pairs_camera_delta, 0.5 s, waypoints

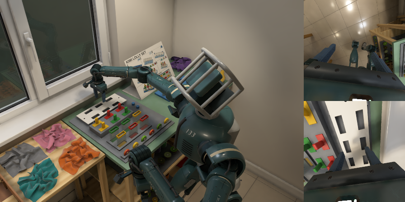R -336 -19 1728, 0 80 59, -77 -38 51, 63. L -40 349 1011, -1 80 60, -24 -58 78, 110. Base. Camera 1136, 0 -80 -60

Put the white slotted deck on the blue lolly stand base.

R: position x=-3 y=+8 z=+14 rotation rx=+0.3 ry=+0.2 rz=+0.5 | L: position x=+0 y=+0 z=+0 | base forward=+0 left=+0 turn_left=+0.0
